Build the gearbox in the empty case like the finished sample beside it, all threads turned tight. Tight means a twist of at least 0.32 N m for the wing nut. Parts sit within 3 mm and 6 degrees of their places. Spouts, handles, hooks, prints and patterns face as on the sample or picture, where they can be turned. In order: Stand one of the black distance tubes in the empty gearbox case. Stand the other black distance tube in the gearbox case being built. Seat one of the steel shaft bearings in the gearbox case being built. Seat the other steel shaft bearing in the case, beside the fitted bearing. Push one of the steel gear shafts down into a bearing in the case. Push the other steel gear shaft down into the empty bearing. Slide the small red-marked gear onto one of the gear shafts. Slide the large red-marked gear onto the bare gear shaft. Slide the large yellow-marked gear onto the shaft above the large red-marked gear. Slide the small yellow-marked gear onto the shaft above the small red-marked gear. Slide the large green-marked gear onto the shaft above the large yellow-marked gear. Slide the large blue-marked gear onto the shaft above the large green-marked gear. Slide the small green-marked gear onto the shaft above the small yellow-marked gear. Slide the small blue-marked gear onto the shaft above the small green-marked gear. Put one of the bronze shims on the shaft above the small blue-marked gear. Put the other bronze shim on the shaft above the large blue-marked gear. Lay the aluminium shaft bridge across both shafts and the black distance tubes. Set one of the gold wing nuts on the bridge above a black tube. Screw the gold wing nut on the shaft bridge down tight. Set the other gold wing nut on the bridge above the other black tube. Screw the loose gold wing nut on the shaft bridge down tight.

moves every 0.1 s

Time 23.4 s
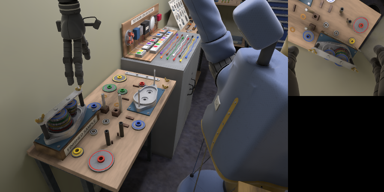C535 R445579412500600499501499400152t500408677i515590678m485590678e531491488

R501499499
R501497499
R501493499e498495499
R502487498e498489500
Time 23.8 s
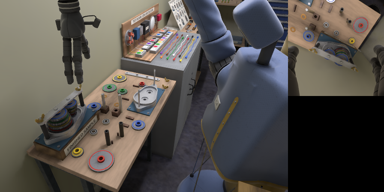C535 R445578413501600499501499400152t500408677i515590678m485590678e531490488

R502482498e497484500
R501478499e498481499
R501474499e500479498
R501474499e500479498
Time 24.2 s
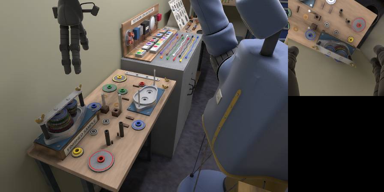C535 R445568412500600499501499400152t500408677i515590678m485590678e531482488

R501477499e498480499
R501477499e498480499
R501478499e497481500
R502478498e498481500
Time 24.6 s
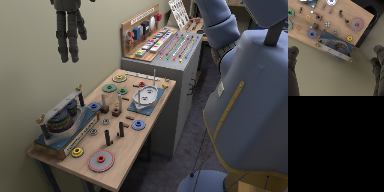C535 R445558413501600499501499400152t500408677i515590678m485590678e532473487

R502480498e497481500
R502478499e498480499
R501478499e498480499
R501479499e497481500
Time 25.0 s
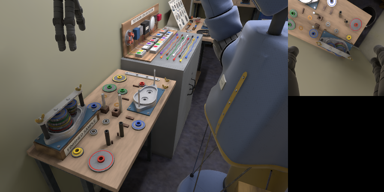C535 R445549413501600499501499400152t500408677i515590678m485590678e532464487

R501479499e497481500
R501479499e497481500
R502477498e498480499
R502477498e498480499
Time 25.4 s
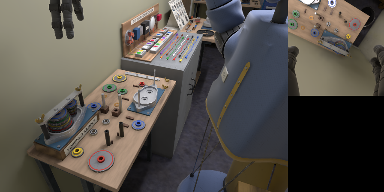C535 R445540413501600499501499400152t500408677i515590678m485590678e532455487

R501478498e497480500
R501478499e497480500
R501479499e497480500
R502482499e496482502
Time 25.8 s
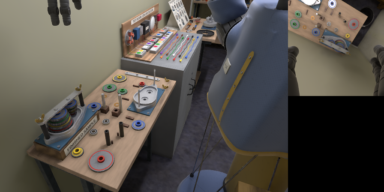C535 R445532413501600499501499400152t500408677i515590678m485590678e531446487

R502487499e495486503
R501493499e496493501
hold
hold
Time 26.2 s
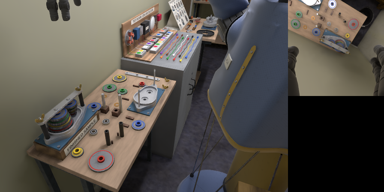C535 R445530413501600499501499400152t500408677i515590678m485590678e531442488

hold
hold
hold
B494500494
B481501481
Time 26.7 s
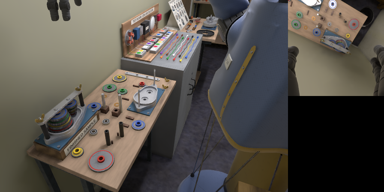C535 R446530415501600500499500400152t500408677i515590678m485590678e532442489

B466503467
B454505456
B448506450
B450505452
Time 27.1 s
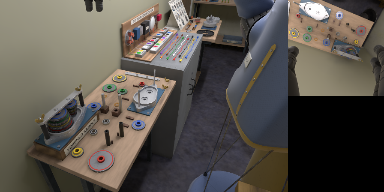C535 R470528435500600499486499401152t500408677i515590678m485590678e561441497

B459504460
B474502474
hold
hold
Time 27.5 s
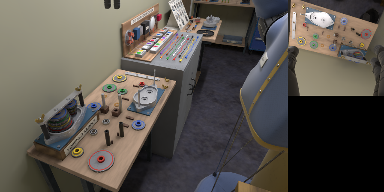C535 R479529443500600499480499402152t500408677i515590678m485590678e578442499

hold
hold
hold
hold
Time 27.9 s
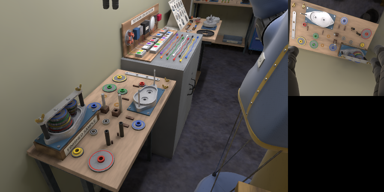C535 R479530444500600499480499402152t500408677i515590678m485590678e578442500

hold
hold
hold
R501499498
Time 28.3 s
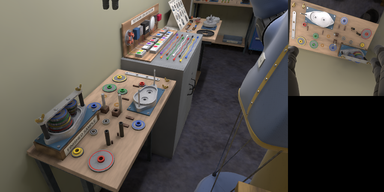C535 R479530443501600499480499402152t500408677i515590678m485590678e578442500

hold
hold
hold
hold
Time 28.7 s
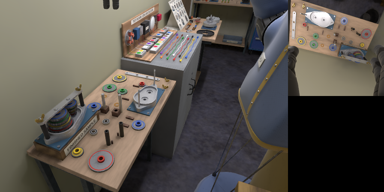C535 R479529443500600499480499402152t500408677i515590678m485590678e578442500

hold
hold
hold
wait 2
R501504497500498500500t500506500i500494500m500494500
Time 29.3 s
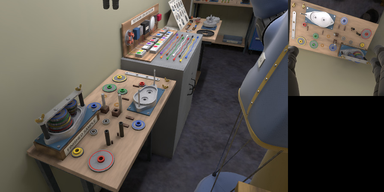C535 R479530443500600499480499402152t500408677i515590678m485590678e578442500

R500510494500496500500t500512500i500488500m500488500
R500520490500494500500t500511500i500489500m500489500
R500529485500491500500t500509499i500490499m500490499
R499539481500487500500t500507499i500489499m500489499e480513505
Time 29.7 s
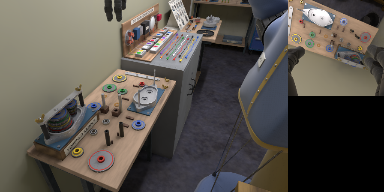C535 R478540439501600499492500400129t500423677i515574678m485574678e574445502

R499545479500485500500t500506500i500489500m500489500e477515503
R500549477500485501500t500506500i500488500m500488500e474517502
R500550477500485501500t500507500i500488500m500488500e473519501
R500550478500484500500t500508500i500488500m500488500e473519499
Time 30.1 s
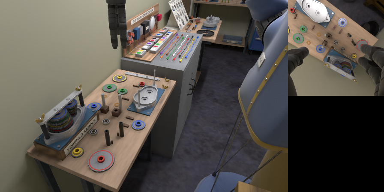C535 R478562430501600501515500401106t500431677i515559678m485559678e564451501

R500551479499485500500t500508500i500488500m500488500e472520497
R499550479499485501500t500509500i500488498m500488498e472520495
R499551479499485501500t500509500i500488493m500488493e472522493
R499551480500486501500t500510500i500488488m500488488e472523490
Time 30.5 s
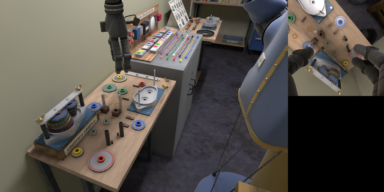C535 R477584422501600500536500407079t500442677i515543673m485543673e552459498

R500551480500487501500t500510500i500487485m500487485e471524488
R499551480499487500500t500510498i500489489m500489489e472524487
R499551482499487500500t500512490i500490494m500490494
R500552484500488501500t500512485i500491498m500491498
